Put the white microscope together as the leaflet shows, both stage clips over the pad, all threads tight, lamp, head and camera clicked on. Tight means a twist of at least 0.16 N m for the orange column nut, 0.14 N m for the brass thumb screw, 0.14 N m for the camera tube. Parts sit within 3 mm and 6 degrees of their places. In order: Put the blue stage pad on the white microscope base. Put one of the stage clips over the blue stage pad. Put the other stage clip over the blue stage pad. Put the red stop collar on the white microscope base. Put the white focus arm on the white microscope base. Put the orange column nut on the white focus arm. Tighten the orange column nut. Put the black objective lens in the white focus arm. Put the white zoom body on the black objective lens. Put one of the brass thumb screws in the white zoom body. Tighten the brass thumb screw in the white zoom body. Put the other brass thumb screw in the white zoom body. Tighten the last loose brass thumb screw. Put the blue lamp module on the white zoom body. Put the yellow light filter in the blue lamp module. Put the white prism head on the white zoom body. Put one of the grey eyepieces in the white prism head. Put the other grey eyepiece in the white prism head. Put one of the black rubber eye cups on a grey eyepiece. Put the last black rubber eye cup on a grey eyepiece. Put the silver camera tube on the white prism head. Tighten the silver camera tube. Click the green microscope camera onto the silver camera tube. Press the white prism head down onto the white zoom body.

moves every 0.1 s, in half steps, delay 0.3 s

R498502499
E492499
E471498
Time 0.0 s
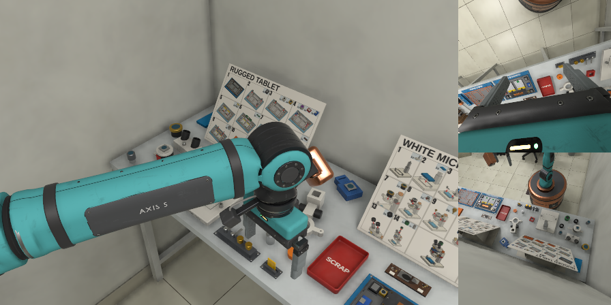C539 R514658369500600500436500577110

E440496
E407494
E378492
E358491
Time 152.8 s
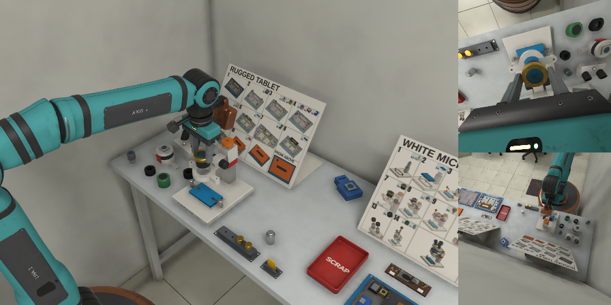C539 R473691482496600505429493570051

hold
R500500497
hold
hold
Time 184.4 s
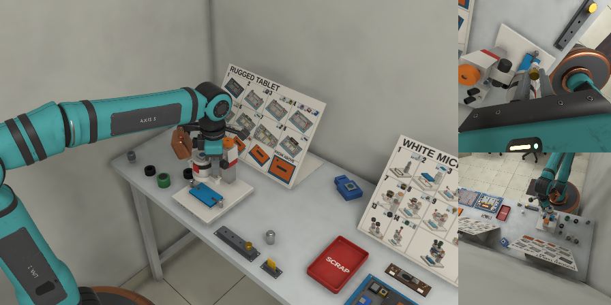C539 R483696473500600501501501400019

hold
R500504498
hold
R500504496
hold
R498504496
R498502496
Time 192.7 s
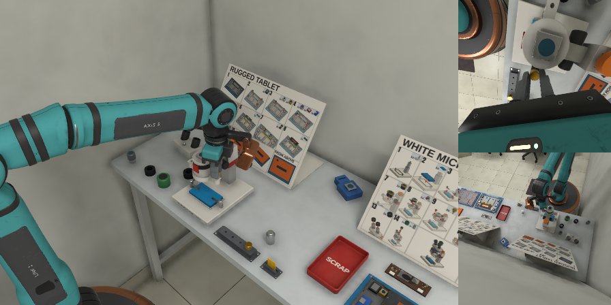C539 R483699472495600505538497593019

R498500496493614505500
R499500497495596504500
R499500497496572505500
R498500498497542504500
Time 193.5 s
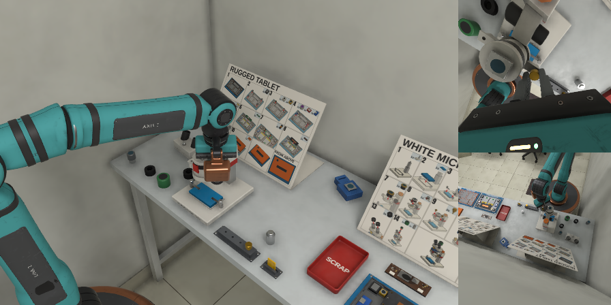C539 R483699472495600505600505501019

R500500498500500502506
hold
hold
hold
hold
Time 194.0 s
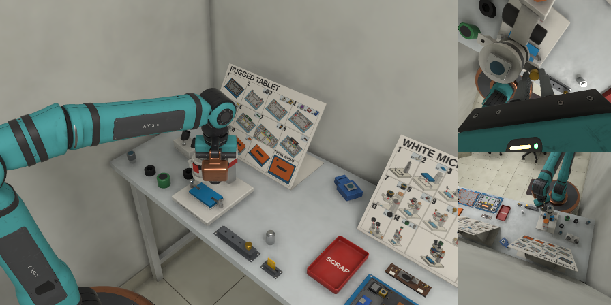C539 R483699472495600505600505500025

hold
R500498496502484498500
R500498496502462498500
R500496496504428496500
R500494496504402494500
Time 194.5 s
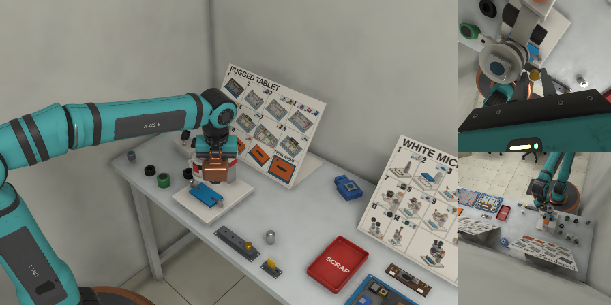C539 R483699472495600505600505500025

R501490496507382493500
R501486496506374494500
R500486496507372492500
R500488497506372492500
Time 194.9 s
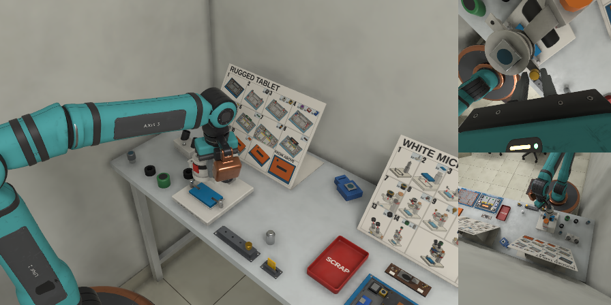C539 R483698472495600505591503541025

R499492496508372494500
R499494498508372493500
R499496498508372493500
R500498498507372493500
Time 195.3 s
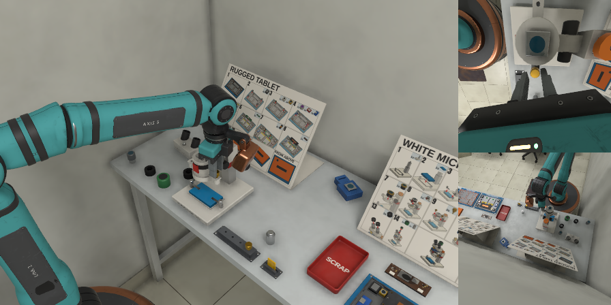C539 R483696472495600505531497595025

R500498498506372492500
R500500498508372494500
R499500497507370494500
R499500497507370493500
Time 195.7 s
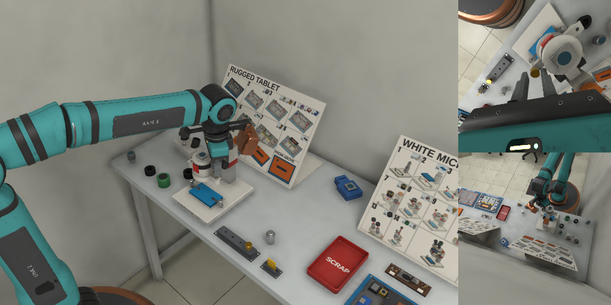C539 R483696472495600505468494594025

R500498497507372493500
R501498497507372493500
R501498497507372495500
R500500498507372494500
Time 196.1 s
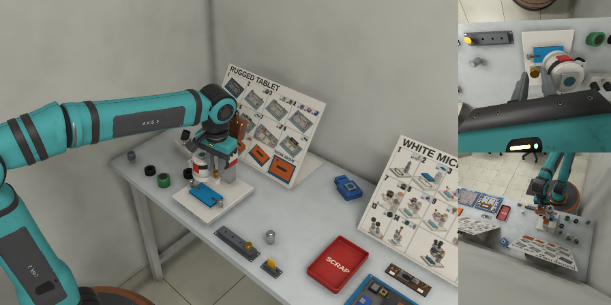C539 R483696472495600505408494539025

R500502498508372494500
R498506498507372493500
R499510497506372494500
R499512497506370494500
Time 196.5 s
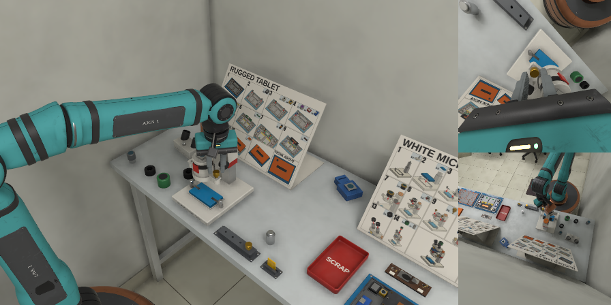C539 R483696472495600505403496475025

R500512497505370494500
R500510497506376495500
R501506497506396495500
R501504497505424496500
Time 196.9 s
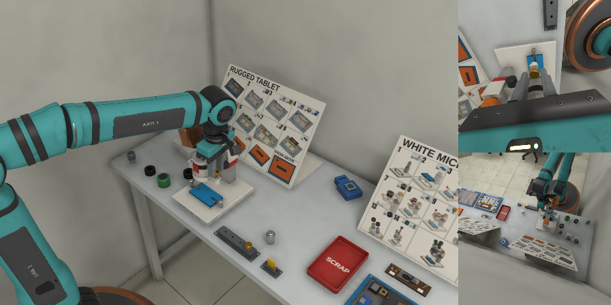C539 R483697473495600505446502416025

R500502498504454497500
R500500498
hold
hold
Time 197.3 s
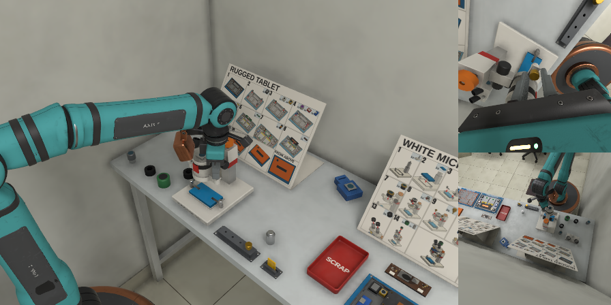C539 R483698472495600506500506400025

hold
R500500496500500500496
hold
hold
R500500498500500500496
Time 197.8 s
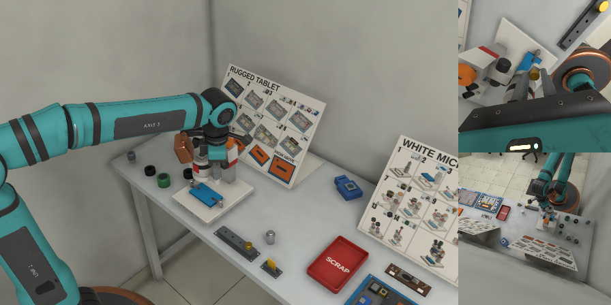C539 R483698473495600506506506400025

hold
R500500496500500500496
hold
R500500496500502500496
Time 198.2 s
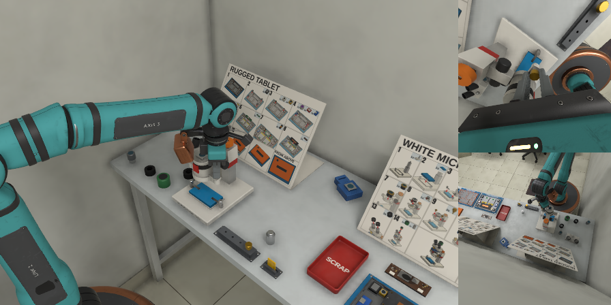C539 R483698473495600506506506400019

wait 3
R500500496500514500500
R498500496498534502500
R500500496496564504500
R500500496494590506500
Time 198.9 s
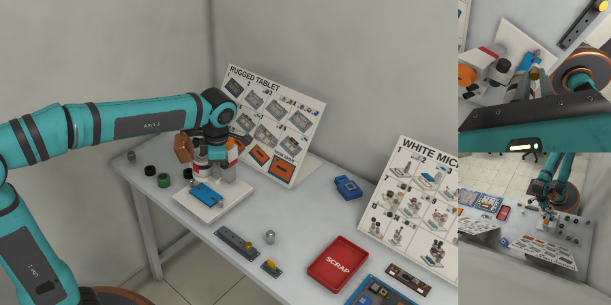C539 R483698473495600506503506400019

R500498496495608507500
R500498498495616505500
R501498497493618505500
R501500497494618506505
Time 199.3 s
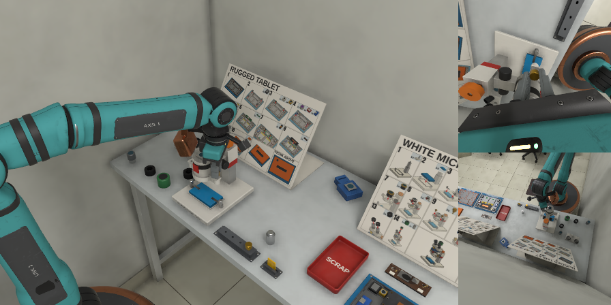C539 R483698473495600505460503408019

R500500497494618505500
R500500497495618506500
R500500496495618506500
R501500496494618506500
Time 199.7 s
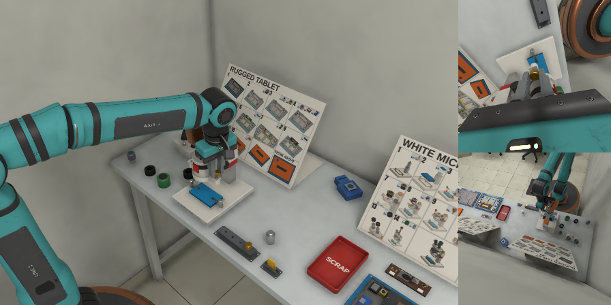C539 R483698473495600505416499446019

R500500498493618507500
R500500498494618508500
R500500498495618507500
R499500498497618508500
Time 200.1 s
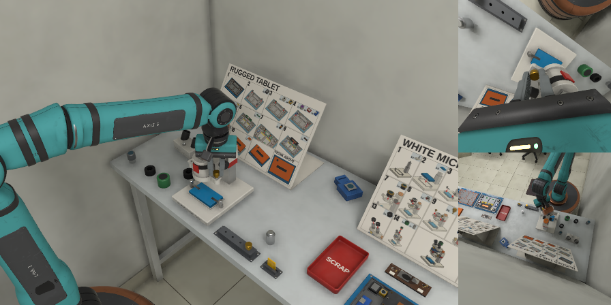C539 R483698472496600505402495520019

R499500498495618508500
R500500497494618508500
R500500497494618508500
R499500497494618506500
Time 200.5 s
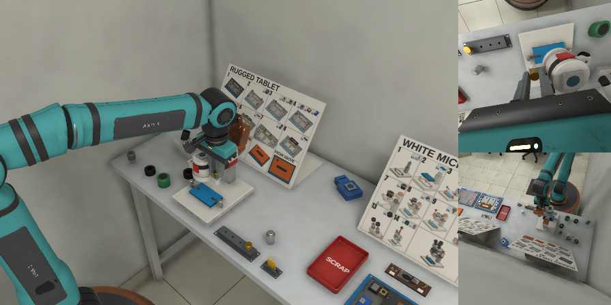C539 R483698472495600505437493577019

R499500497494618506500
R500500498493618505500
R500500498494618506500
R500500498493618505500
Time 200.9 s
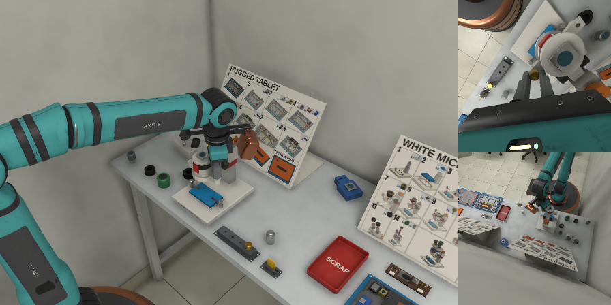C539 R483698472495600505492494599019

R499500498494618506500
R501502497495618507500
R500502497495618507500
R500502497493614508500
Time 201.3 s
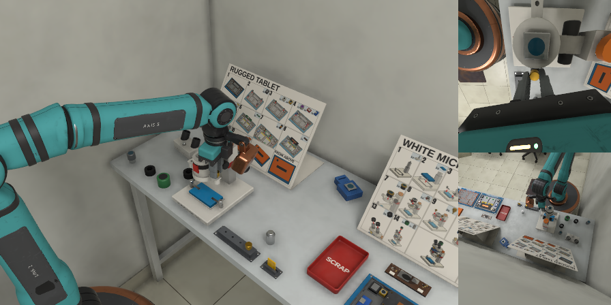C539 R483699472495600505556498583019

R499500497494594506500
R499500497495570507500
R499500498497542503500
hold
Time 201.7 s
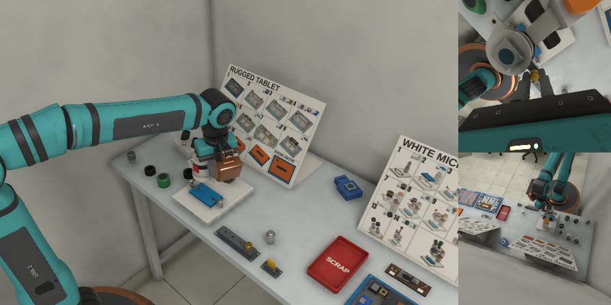C539 R483699472496600506597503524019

hold
hold
hold
R500500496500500502515
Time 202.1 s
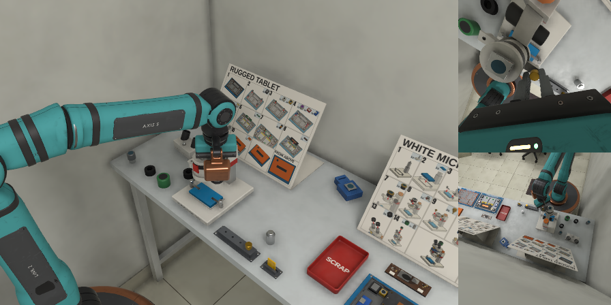C539 R483699472496600505600504505019

R500500496500500502506
hold
hold
hold
hold
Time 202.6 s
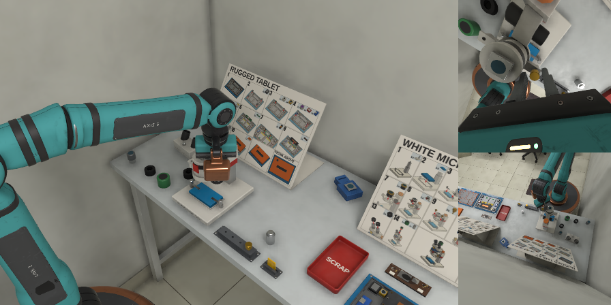C539 R483699472495600505600504505025

R500498498502482500500
R500498498502460498500
R500494498504424496500
R499490496507394495500
R499488496508372494500
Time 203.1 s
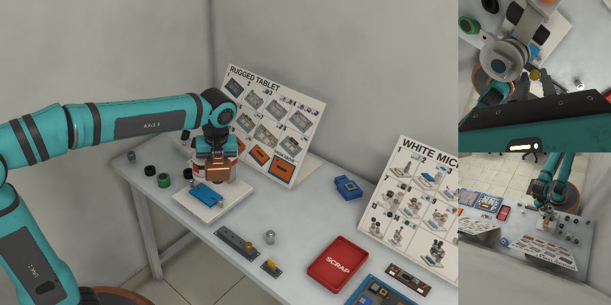C539 R483699472495600505599505514025

R500486496508364492500
R501486496507362493500
R500488497507362493500
R501492497507362493500
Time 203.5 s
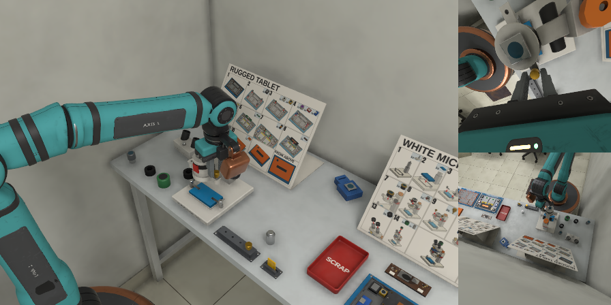C539 R483697472494600505570500572025

R499498498508362493500
R500500498509362492500
R500500498508362492500
R501498496508362492500
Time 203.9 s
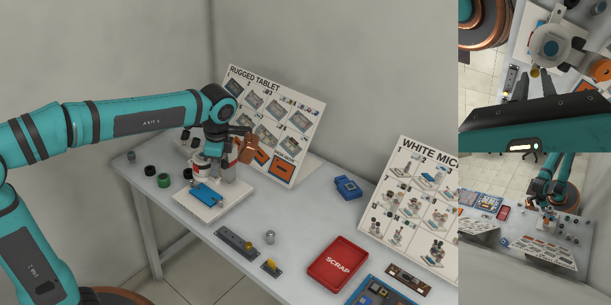C539 R483696472494600505507496600025

R502498496508362493500
R501500496507362493500
R500500497509362495500
R501500497508360493500
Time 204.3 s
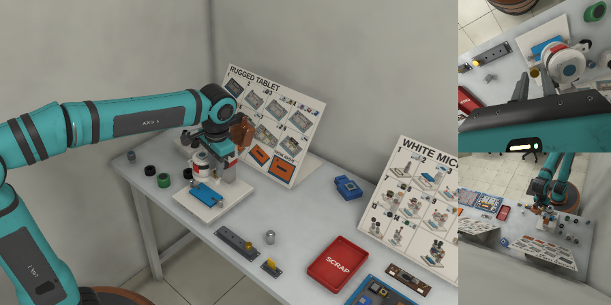C539 R483696472495600505426493567025

R499500498508360493500
R500502498507362493500
R498504498506362494500
R499508498508362494500
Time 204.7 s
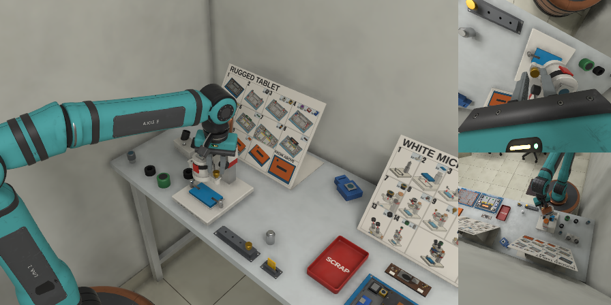C539 R484696472495600505400495504025

R499512497508362493500
R500514497508362493500
R499512498508366493500
R499508498506388494500
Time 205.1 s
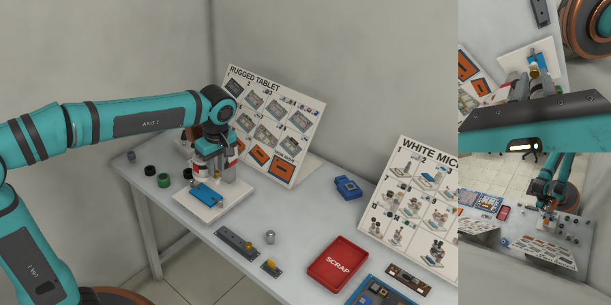C539 R483697473495600506435501424025

R501504497503416495500
R502502498502450498500
hold
hold
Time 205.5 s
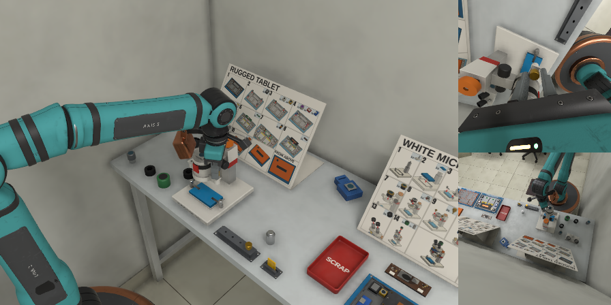C539 R483698473495600506492505401025

hold
hold
R498500496500500500496
hold
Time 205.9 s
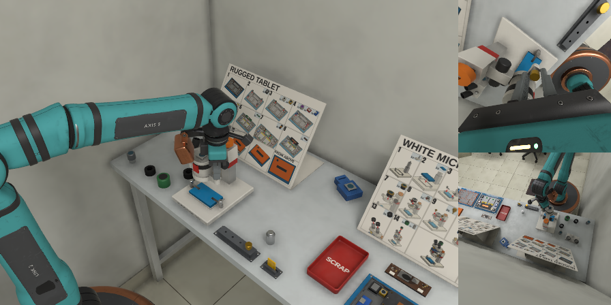C539 R483699473495600505507506400025

R498498496500500500496
R500498498
R500498498500500500496
hold
R500498496502500500496
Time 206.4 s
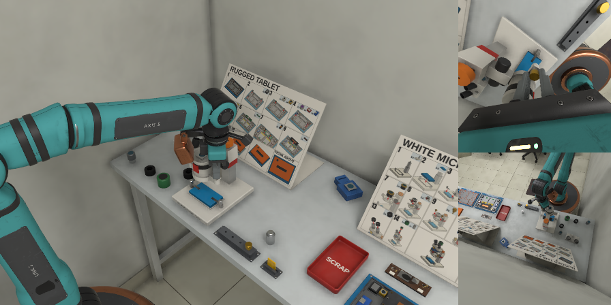C539 R483699473495600505507505400019

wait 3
R500500498500516500500
R500500498498534502500
R500500498498566504500
R500500496496590504500
R500498496494608505500
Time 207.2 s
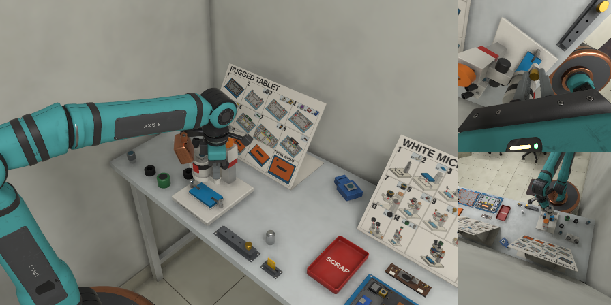C539 R483699473495600505500505400019

R501498496495616505500
R501498497494618507505
R501498497494618506500
R500498497494618505500
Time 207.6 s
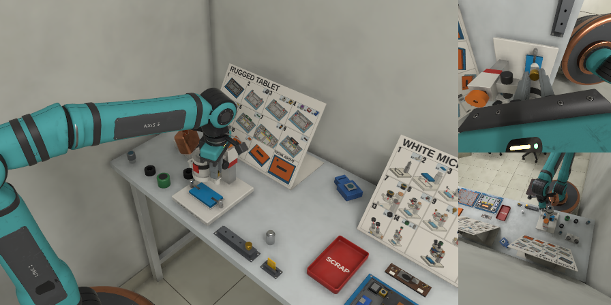C539 R483699473495600505447502415019

R500498497495618506500
R499498497494618506500
R499498496493618508500
R499498496493618507500
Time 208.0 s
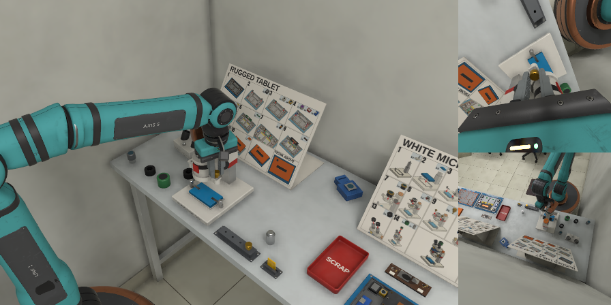C539 R483699473496600506405498468019

R500498496494618508500
R499498496495618507500
R499500496495618508500
R498500497495618508500
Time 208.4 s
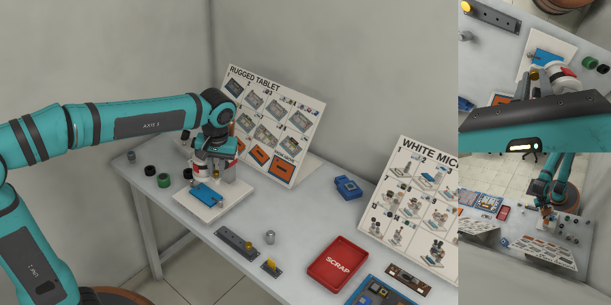C539 R483699473496600505407494535019

R500500497494618508500
R500500497494618508500
R499500497493618508500
R500500496495616507500
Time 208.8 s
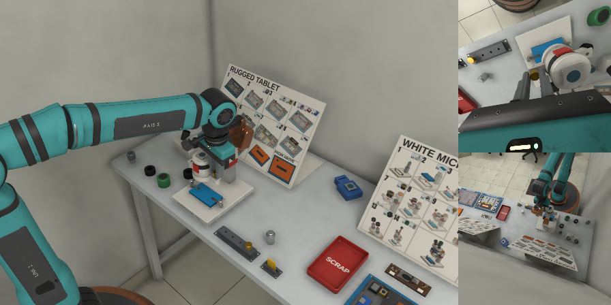C539 R483699472495600505443493582019

R501500496495616505500
R500500496494618506500
R499498496493618507500
R499498498494618506500
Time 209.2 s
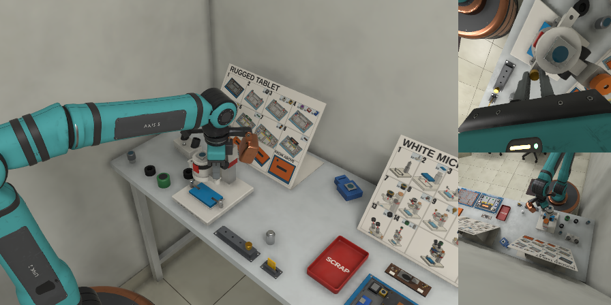C539 R483699472495600505507495600019

R499498498492618507500
R500498497493618508500
R500498497493614507500
R499498497496594507500
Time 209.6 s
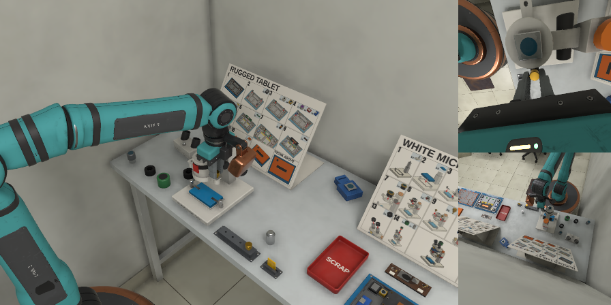C539 R483699472495600506574500567019

R500498496496570505500
R499500496497542503500
hold
hold
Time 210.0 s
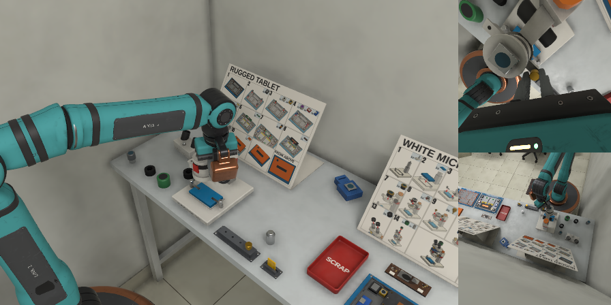C539 R483699472495600506598503520019

hold
hold
R500498496500500502515
R500498496500500502506
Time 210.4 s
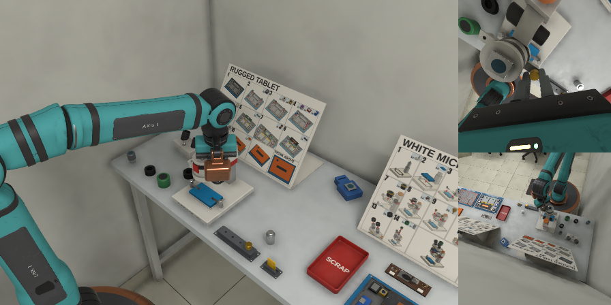C539 R483699472496600506600504507019

hold
R500500498
hold
hold
R498500498500482500500
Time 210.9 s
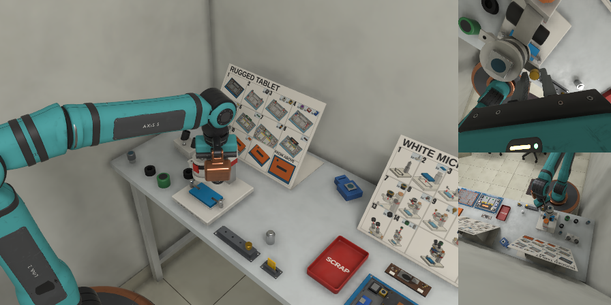C539 R483698472495600505600504507025

R498498498502460498500
R500494498504424496500
R501490496507394495500
R501488496506374493500
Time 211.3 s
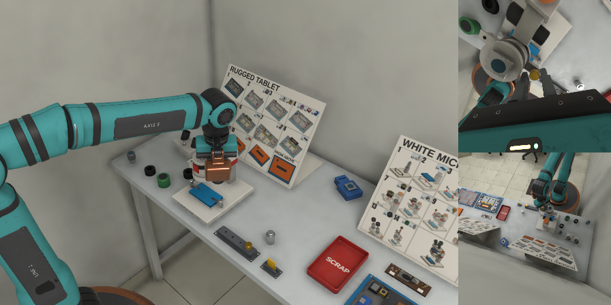C539 R483699472495600505599505512025

R500488496508366493500
R500488497507362493500
R500488497509362492500
R501492497509362492500
